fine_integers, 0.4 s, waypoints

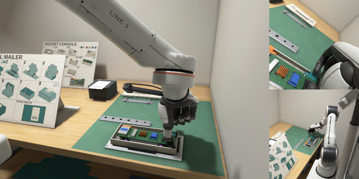R 357 -562 837, 4 0 -100, 99 -11 4, 15, tips 24 41 157, 25 92 157, 9 62 105, -14 57 93, -30 56 84. Base. Camera -176 -572 1199, 91 21 -36, 21 -98 -4
35733,-56211,83729,23201,20791,430,1474,2405,4070,15721,2475,9153,15683,888,6193,10480,-1382,5676,9322,-3031,5571,8407,0,0,0

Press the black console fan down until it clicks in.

35733,-56211,84929,23153,20767,497,1697,2468,3969,15642,2395,9111,15666,885,6208,10508,-1389,5692,9264,-2999,5570,8407,-12,-6,-3
